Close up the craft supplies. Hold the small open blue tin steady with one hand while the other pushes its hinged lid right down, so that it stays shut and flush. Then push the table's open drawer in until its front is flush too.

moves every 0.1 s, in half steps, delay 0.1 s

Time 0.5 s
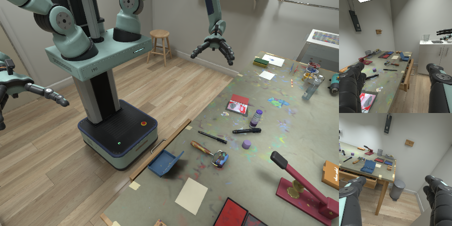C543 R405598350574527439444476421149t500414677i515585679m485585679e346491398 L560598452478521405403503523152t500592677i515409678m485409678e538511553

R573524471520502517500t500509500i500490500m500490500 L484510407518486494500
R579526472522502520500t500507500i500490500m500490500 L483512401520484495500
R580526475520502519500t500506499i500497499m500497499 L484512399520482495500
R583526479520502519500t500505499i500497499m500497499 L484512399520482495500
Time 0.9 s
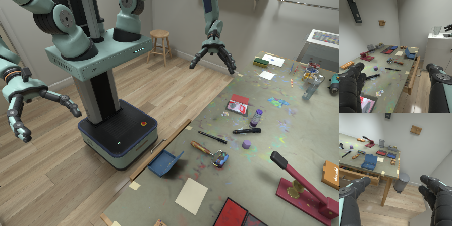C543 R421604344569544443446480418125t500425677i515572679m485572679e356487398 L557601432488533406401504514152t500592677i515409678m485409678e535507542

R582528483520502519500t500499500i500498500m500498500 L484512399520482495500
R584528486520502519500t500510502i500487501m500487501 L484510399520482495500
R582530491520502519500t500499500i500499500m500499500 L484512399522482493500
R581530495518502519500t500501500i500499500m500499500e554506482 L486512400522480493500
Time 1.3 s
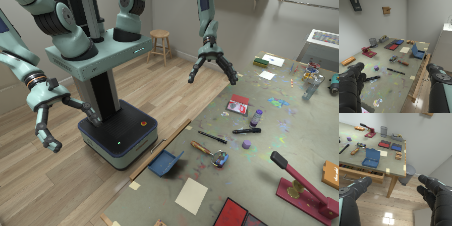C543 R439611340562561450447485416113t500430678i515566679m485566679e367486395 L554604410501546411400506502152t500592677i515409678m485409678e530503526

R573526497517502516500t500497499i500505500m500505500e551508484 L487510410520482495500
R560520500514502512500i500503500m500503500 L487508427518484494500
R549516502512502511500 L492508440516486496500
R547516503510500511500 L491506444514486495500
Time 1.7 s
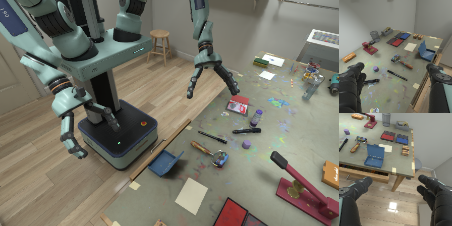C543 R454616340555572457448489415118t500429677i515569679m485569679e378488391 L551606393513558419401510491152t500592677i515409678m485409678e521501507

R545516503510500509500 L494506447514488495500
R538516503508502508500 L494506451512490495500
R538512503506502508500 L495506455511490497500
R540512506508500508500 L494506457511490497500
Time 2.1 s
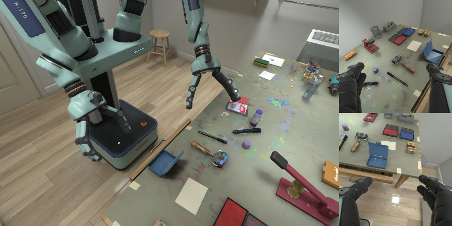C543 R463620341549578462448492415118t500429677i515569678m485569678e390489391 L550608382521565426402514485152t500592677i515409678m485409678e510502493

R547516503510500511500 L491510446511490497500
R560524507512502511500 L486514424509490496500
R574528510513502514500 L489518411509490496500
R575528512513502514500 L489522411511490497500
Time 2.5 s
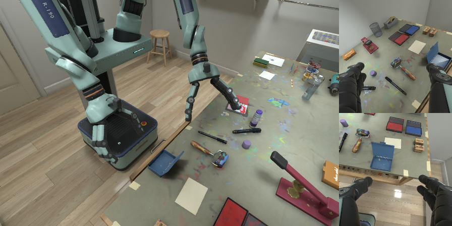C543 R475625342543585469448495415118t500429677i515569678m485569678e406490393 L548611368527570433404517479152t500592677i515409678m485409678e502506481

R573526514513500514500 L487520412511490497500e482572440
R563524511512500511500e551530494 L486520422512488495500e489578446
R557522510510502511500e536532488 L492520432512488495500e487580452
R543516509508502508500e526528488 L494516447509490496500
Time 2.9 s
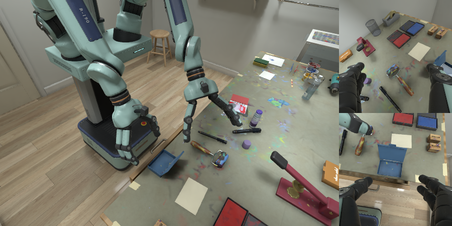C543 R490630345535591477448499415118t500429677i515569678m485569678e421496393 L545616351534575443406522473152t500592677i515409678m485409678e499522468

R530510505507500506500e517520490 L495510464507494498500
R517506504e508512494 L497506481
Re501504496
hold
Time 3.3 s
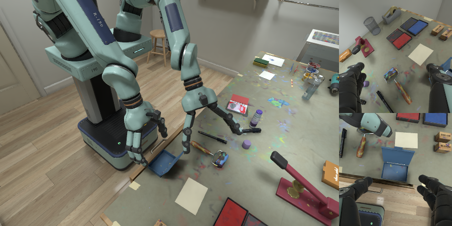C543 R495633346531593480448500415118t500429677i515569678m485569678e425500391 L545618344537577447407525471152t500592677i515409678m485409678e496534461

R500498502
hold
R502504500 L502500499
R504514499 L502504499
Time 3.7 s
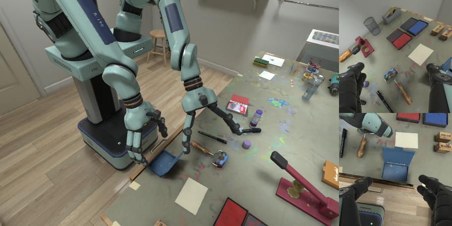C543 R495633346532593480448500415118t500429677i515569678m485569678e425500391 L545618344537576447408525471152t500592677i515409678m485409678e496534461

R509526496 L501510496
R514536495500502500500e516530485 L504514493
R514540495e515534481 L504518491
R514542495e517536482 L502520490
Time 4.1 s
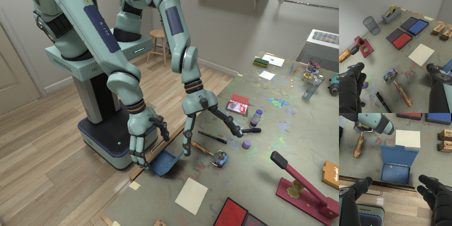C543 R498639345531593480447500415118t500429677i515569678m485569678e428505389 L545620343537576447408525471152t500592677i515409678m485409678e496537460

R514536493e516532485 L502520492
R510530494t500502500 L501522494
R507522496t500505500i500497500m500497500 L501522496
R505512497t500509500i500494500m500494500 L499520498
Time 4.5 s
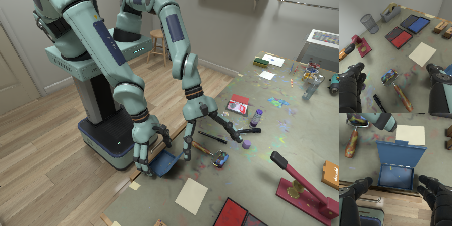C543 R500647344531593480447500415117t500430677i515569678m485569678e431511385 L546625341537576447407525471152t500592677i515409678m485409678e496543459

R502506499t500511500i500490500m500490500 L498520500
Ri500489500m500489500 L500518500
R500500500t500506500i500490500m500490500 L500514500
Rt500504500i500496500m500496500 L500510500
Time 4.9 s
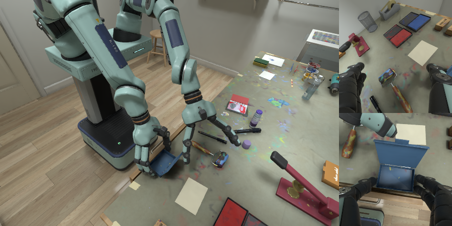C543 R501648344531593480447500415096t500440677i515559678m485559678e432513385 L546629341537576447407525471152t500592677i515409678m485409678e496546458

Rt500497500i500501500m500501500
Rt500498500i500497500m500498500
Rt500503500i500493500m500494500
Rt500511500i500487500m500488500
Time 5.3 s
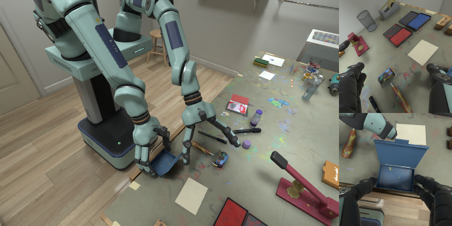C543 R501648344531593480447500415095t500439677i515557678m485557678e432513385 L546630341537576447408525471152t500592677i515409678m485409678e496547458

hold
Rt500512499i500488499m500489499 L500500502
Rt500513499
hold
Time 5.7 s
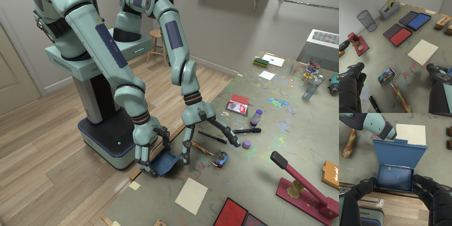C543 R501648344531593480447500415091t500440677i515554678m485553678e432513385 L546630341537576447408525471152t500592677i515409678m485409678e496546458

Rt500510500i500491499m500492499 L493500502
Rt500509500i500492499m500493499 L486504507502500500500
Rt500508500i500493500m500494500 L476500515506502501500
Rt500507500i500494500 L466494520510504502500
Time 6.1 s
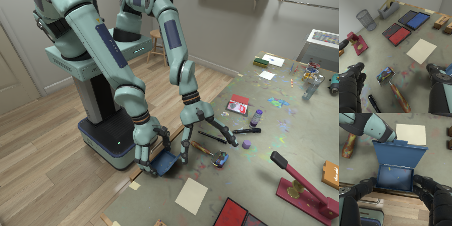C543 R501648344531593480447500415091t500440676i515554678m485554678e432513385 L544631342537577448407525471152t500592677i515409678m485409678e495545458

Rt500506500m500495500 L459494523514506501500
Ri500494500 L457502522518508502500
L461514515520508503500e504510501
Rt500506500i500495500 L469526511524510504500e505540495
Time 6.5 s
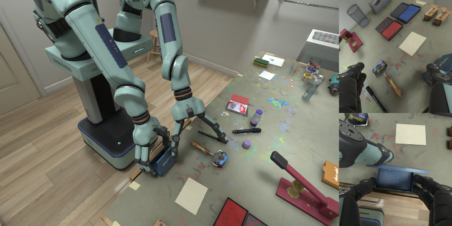C543 R501648344531593480447500415091t500440676i515554678m485554678e432513385 L535630347533583454406526479152t500592677i515409678m485409678e494539459

Rm500495500 L480532507519508505500e502548490
Rt500505500 L489526503512506503500e501536494
L495518503e505522497
R502500500500500498500 L497518503e505516497
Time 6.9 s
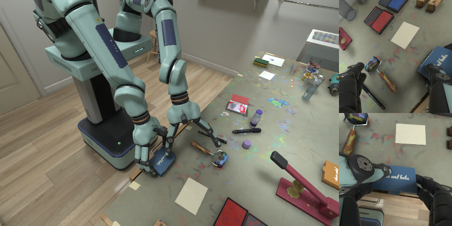C543 R500648344531593480447499415092t500440676i515554678m485554678e432513385 L531636348529588462404526487152t500591677i515409678m485409678e495546457

Rm500495500 L500518502e502512499
L500514500
L500514500
L500516500t500501500
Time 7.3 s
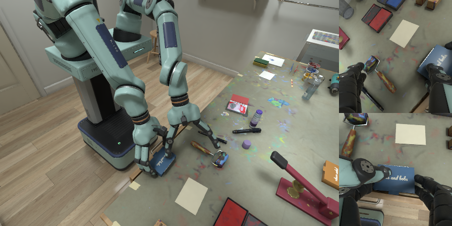C543 R500648344531593480447499415093t500439676i515556678m485554678e432513385 L531638349528588463404525487152t500592677i515409678m485409678e496548458

hold
L500508500
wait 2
Rt500504500i500495500m500497500 L500506500
Rt500501500i500498500m500499500
Rt500499500i500501500m500501500 L500504500t500500499
L500500500
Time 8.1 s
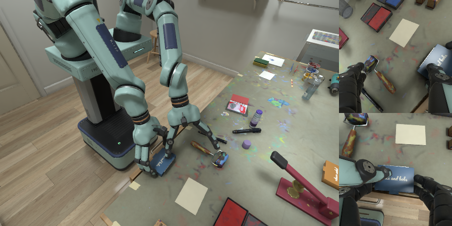C543 R501648344532593480447500415095t500438676i515556678m485554678e432513386 L531639349528588463404525487152t500593677i515409678m485409678e496549458

Rt500499500i500501500m500501500 L500490500t500499499
R498496501t500499500i500501500m500501500 L500478500
R495484503t500497500i500504500m500504500 L506466508t500500501
R490470508t500494500i500507500m500509500 L512458519
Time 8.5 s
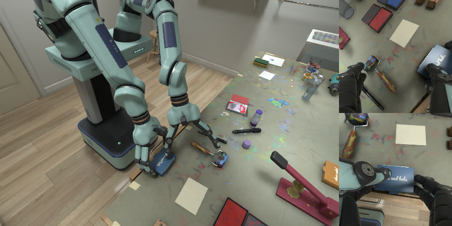C543 R501648344532593480447500415098t500437676i515558678m485556678e432513385 L531637349529588463404526487152t500592676i515409678m485409678e496548458

R481456526499500498500t500492500i500510500m500512500 L521448538
R475448541495502495500t500495500 L526442554
R479466544494502492500 L522452553
R488492542492502490500 L514470543
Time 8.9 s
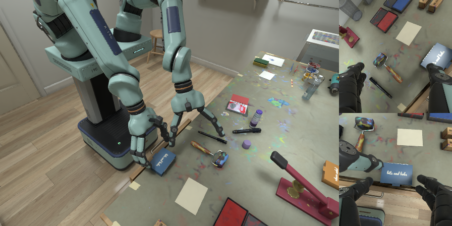C543 R497639348534592478446500416114t500430676i515566678m485567678e429503391 L535626356530588463404527487152t500592677i515409678m485409678e501534464

R489506534493504488500 L511482531
R489504534491504487500 L513480532
R488502540489504487500t500499500i500502500m500502500 L512476536
R488508550487506485500t500496500i500505500m500505500e568508576 L511476538
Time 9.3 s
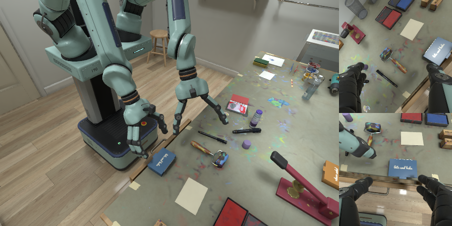C543 R495638357541587472444500417116t500430676i515568678m485568678e440498406 L538620364529588463404526487152t500592677i515409678m485409678e505524471

R486514556486506480500t500492500i500508500m500508500 L513478538
R484520556484506480500t500490500i500511500m500510500 L512480534
R487530552484506482500t500492501i500512500m500511500 L510484525
R489540551486506482500t500488500i500512500m500512500 L506490516
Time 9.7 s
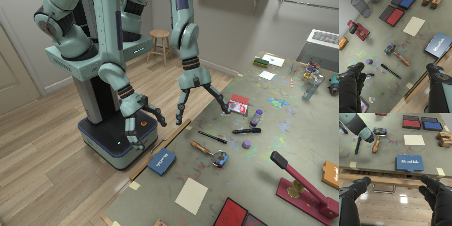C543 R492640368551577463441500419131t500423676i515575678m485576678e454502421 L540616372529588463404526487152t500592677i515409678m485409678e508516478

R490558549486504480500t500491501i500511500m500510500e570594517 L502496509
R493582546488504481500t500494501m500507500e559618479
R497600536488506483500t500496500i500503500e546640454 L500500500
R505608528486506480500e533652440
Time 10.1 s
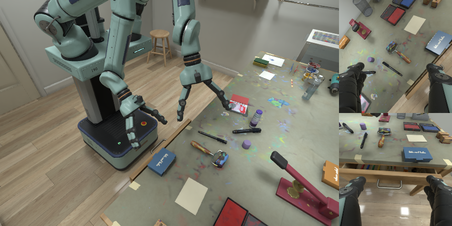C543 R490652378559566453438499421152t500411677i515590678m485589678e469521425 L541614375529588463404526487152t500592677i515409678m485409678e509514480

R516596512489504485500t500498499e511632439
R531576491e497586454 Le493498496
R538548480 L500498500
R530522481
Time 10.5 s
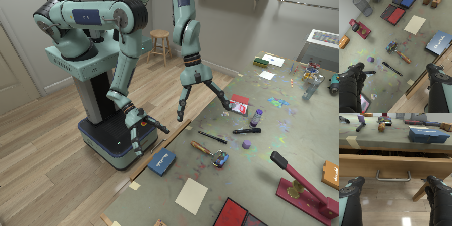C543 R493672380563556446435499424152t500408677i515591678m485590678e473547414 L541614375529588463404526487152t500592677i515409678m485409678e508514479

R517508488500500498500
R507502496
hold
hold
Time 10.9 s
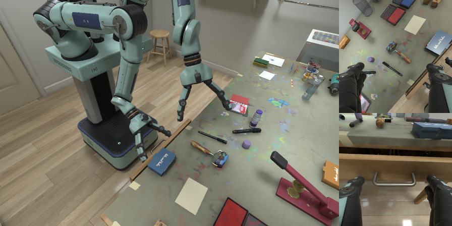C543 R498676377563556446435500424152t500408677i515591678m485590678e472550412 L541614375529588463404526487152t500592677i515409678m485409678e508514479

R502498500
R510500494
R520500486
R528500478e487492478
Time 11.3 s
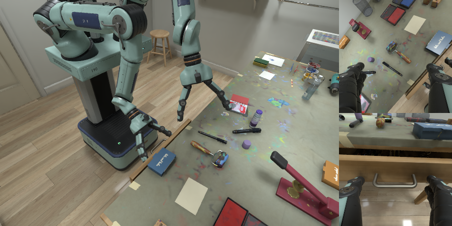C543 R499676377564556447436500424152t500408676i515591678m485590678e472550412 L541614375529588463404526487152t500592677i515409678m485409678e508514479

R535500474e466490444
R538500470500500500500e442492409
R538500470i500499500e427500395
R536498472e417512395
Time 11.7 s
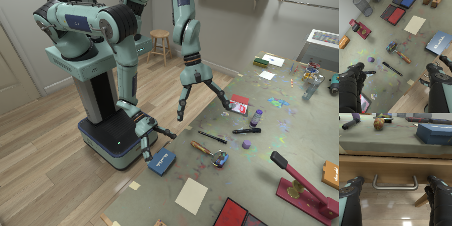C543 R506676372563556447436500423152t500408676i515592678m485590678e465549401 L541614375529588463404526487152t500592677i515409678m485409678e508514479

R531500475e413524402
R529498476t500501501i500498501e409534410 L500500500
R526498480e417538426
R521498481e429536443
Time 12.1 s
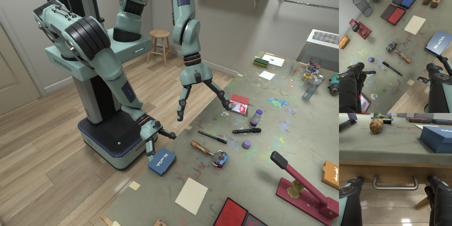C543 R512676367563556447436500423152t500407676i515591678m485590678e448553381 L541614375529588463404526487152t500592677i515409678m485409678e508514479

R516498485i500498501e444534459
R511498488e458524471
R508498492t500502501i500498501e470518480
R508498494e479512486
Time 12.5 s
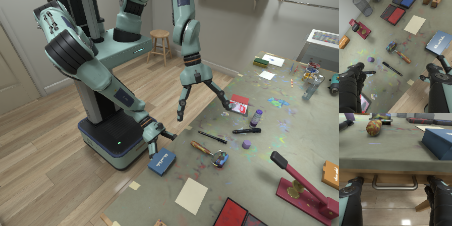C543 R514676365563556447436500423152t500407677i515591678m485590678e436560372 L541614375529588463404526487152t500592677i515409678m485409678e508514479

R508498494e482512489
R508500494e484512490
R506500493t500502500i500497500e480512489
R506500493e478518488
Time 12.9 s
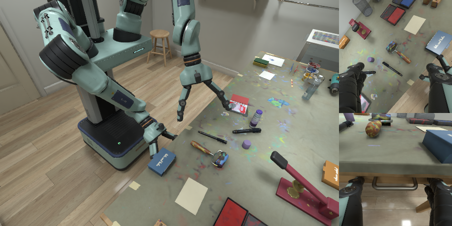C543 R516676364563556447436500423152t500408677i515591678m485590678e433563370 L541614375529588463404526487152t500592677i515409678m485409678e508514479

R508500492500500500500e476520488
R511498490i500497501e474520487
Ri500497502e482514491
Ri500496502
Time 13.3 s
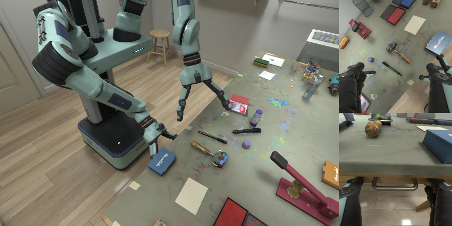C543 R516676364563557447436500423152t500407676i515591677m485590678e427567367 L541614375529588463404526487152t500592677i515409678m485409678e508514479

hold
Rt500503501i500496502
R506498491t500503502
R493498502e511488505
R475494519i500495502e520474509
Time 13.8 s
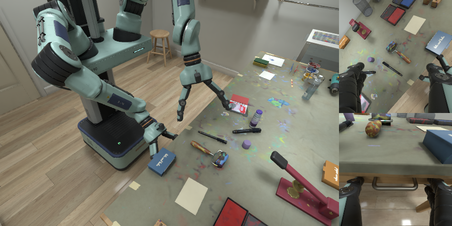C543 R515676364563556447436500423152t500408676i515591678m485590678e427568367 L541614375529588463404526487152t500592677i515409678m485409678e508514479

R449488541i500498501e508472502
R431478553t500499499i500502499e498472500
R427470554t500498499e491474496 L498500500
R437462548
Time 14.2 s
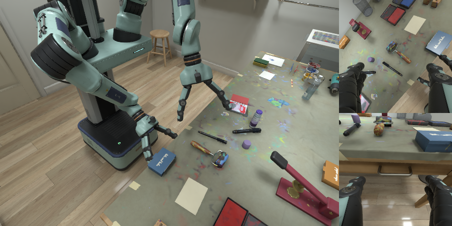C543 R504672373564556447436500423152t500410677i515589679m485590678e429562368 L541614375529588463404526487152t500592677i515409678m485409678e508514479

R454466536
R472476522
R487488511
L500500500
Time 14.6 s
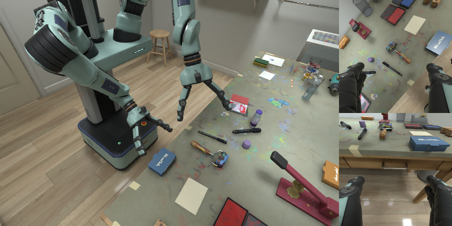C543 R495666380563556447436500423152t500408677i515590678m485590678e428556368 L541614375529588463404526487152t500592677i515409678m485409678e508514479

hold
hold
hold
hold
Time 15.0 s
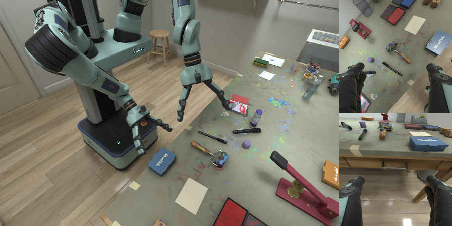C543 R495666380563556447436500423152t500408677i515590678m485590678e428556368 L541614375529588463404526487152t500592677i515409678m485409678e508514479

hold
hold
hold
hold
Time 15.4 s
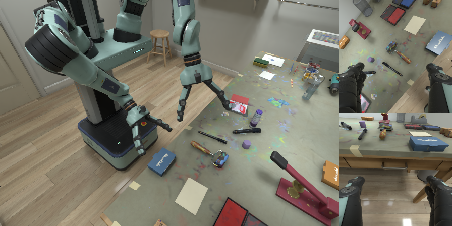C543 R495666380563556447436500423152t500408677i515590678m485590678e428556368 L541614375529588463404526487152t500592677i515409678m485409678e508514479

done
